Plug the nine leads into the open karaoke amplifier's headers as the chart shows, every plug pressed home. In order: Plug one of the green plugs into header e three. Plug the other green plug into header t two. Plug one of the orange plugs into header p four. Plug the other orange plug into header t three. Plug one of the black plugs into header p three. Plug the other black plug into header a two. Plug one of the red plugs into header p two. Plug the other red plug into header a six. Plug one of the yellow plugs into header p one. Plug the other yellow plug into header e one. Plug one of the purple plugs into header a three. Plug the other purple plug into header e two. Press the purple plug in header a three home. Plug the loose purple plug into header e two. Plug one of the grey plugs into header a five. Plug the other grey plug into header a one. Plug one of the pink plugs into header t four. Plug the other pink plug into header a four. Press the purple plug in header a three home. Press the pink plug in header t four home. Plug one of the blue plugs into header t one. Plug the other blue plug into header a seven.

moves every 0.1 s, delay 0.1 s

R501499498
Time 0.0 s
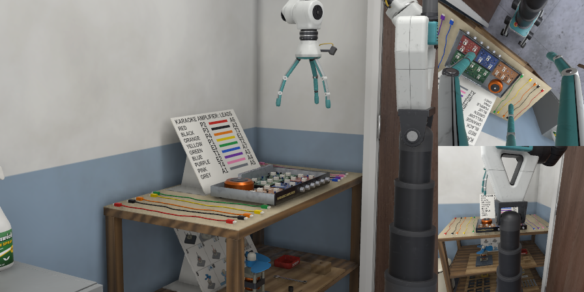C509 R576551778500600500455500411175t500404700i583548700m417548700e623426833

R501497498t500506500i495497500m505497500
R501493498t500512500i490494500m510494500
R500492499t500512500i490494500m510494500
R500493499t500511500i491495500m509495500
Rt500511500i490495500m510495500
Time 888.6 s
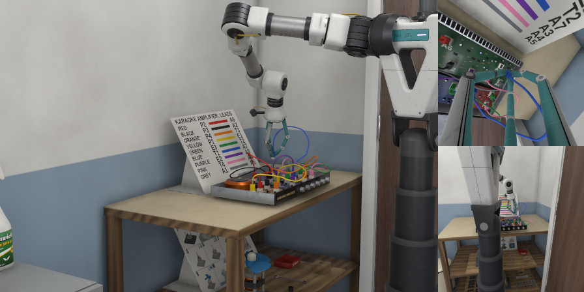C509 R556605864502594534552470580005t500482699i504501700m496501700e521484775

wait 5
R502499500
hold
hold
R503507500499502500500t500511497i482491492m518491492
R503516501498503500500
R503524501498503500500
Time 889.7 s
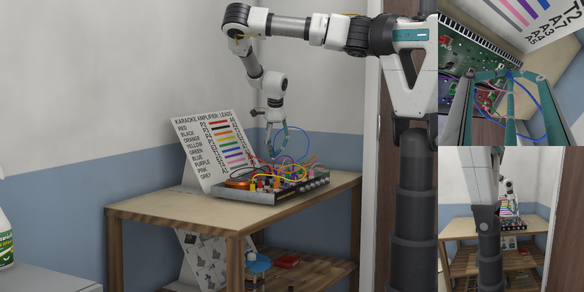C509 R557607864502594534553471579005t500482699i504501700m496501700e521484775

R503526501498502500500
R502522500
R502516499
R501510499
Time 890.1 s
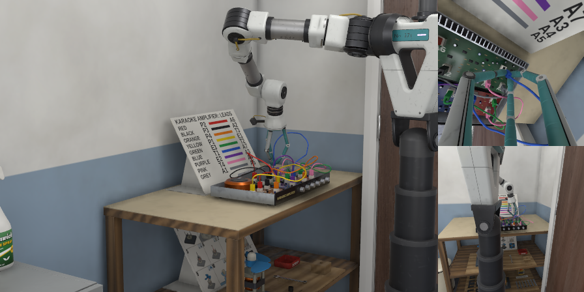C509 R557615864503595531555472579005t500482699i504501700m496501700e522488780

hold
hold
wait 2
R503501499
R503503498500501500500t500514495i478488489m522489489
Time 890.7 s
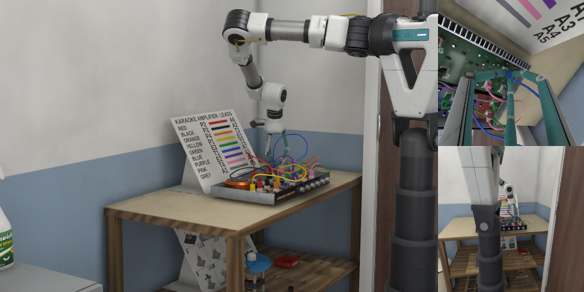C509 R557617864503595532555472579005t500482699i504501700m496501700e522489781

R503503498t500515495i477488488m523488489
R502503498
R502502499
R502503499
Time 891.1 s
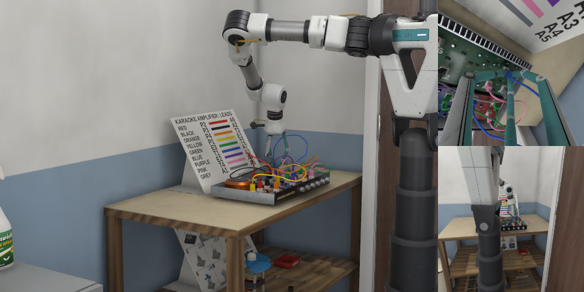C509 R557618864503595532556472578004t500483698i504501700m496501700e522490782

R502503500
R502504500
R501505500
R501506500
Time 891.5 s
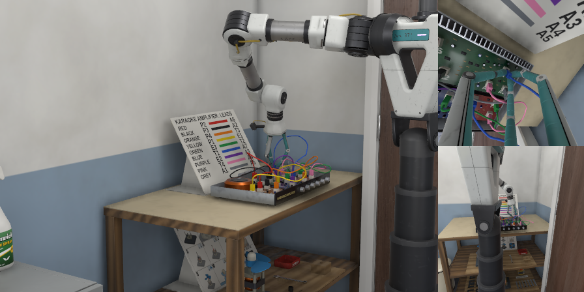C509 R557619864503595532556472578004t500483698i504501700m497501700e522490782

R502507500
R502507500
hold
R502506501
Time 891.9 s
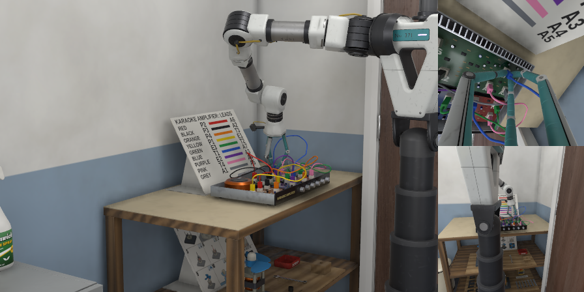C509 R557620864503595532556472578003t500484697i504502700m497502700e522491783

hold
R503505501
hold
hold
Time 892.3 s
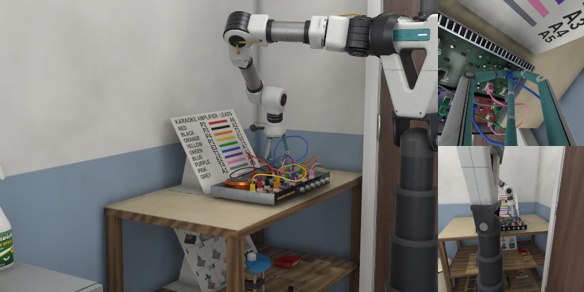C509 R557620864503595531556472578003t500485697i504502700m497502700e522491783

hold
R502503500500500499500t500516495i473484486m526485486
R501502499t500522492i466480480m534481480
R501502499500500498500t500523492i465480479m535480479
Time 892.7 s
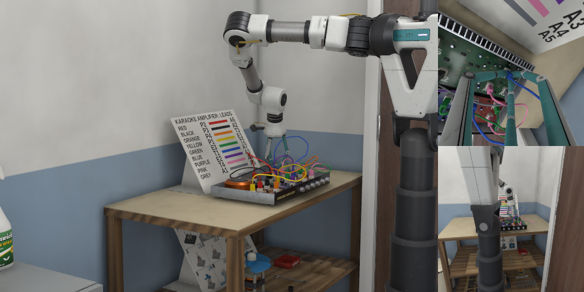C509 R557620864503595531556472578003t500485697i504502700m497502700e522491783

R500502499499501498500i464479479
R500502500499501497500
hold
R501504500
